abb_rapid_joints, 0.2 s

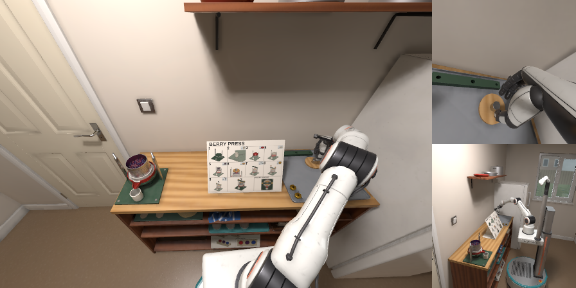R joints 48 53 61 8 38 -37, 650 -572 84, -1 1 -100, 84 -54 -1, 42, tips 22 35 177, 34 98 178, 9 98 178, -14 57 94, -30 56 85. Torso joints 519. Base. Camera 26 146 775, 75 -7 -65, -9 -100 0
MoveAbsJ [48.0,52.6,60.7,7.6,37.7,-36.6], vmax, fine, tool0;
g_MoveTo 41.9;
Set_thumb [21.6,35.0,176.6];
Set_index [33.8,98.2,177.9];
Set_middle [8.8,98.2,177.7];
Set_ring [-13.8,57.3,93.7];
Set_little [-30.2,55.6,84.8];
Set_torso [519.4];
Set_base [0.0,0.0,0.0];

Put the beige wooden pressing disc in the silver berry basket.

MoveAbsJ [48.0,53.0,61.0,8.6,35.9,-36.8], vmax, fine, tool0;
Set_thumb [21.5,34.7,176.6];
Set_index [33.9,98.4,178.3];
Set_middle [8.8,98.3,177.8];
Set_ring [-13.8,57.4,94.3];
Set_little [-29.5,55.6,84.8];
Set_base [0.0,-0.1,0.0];
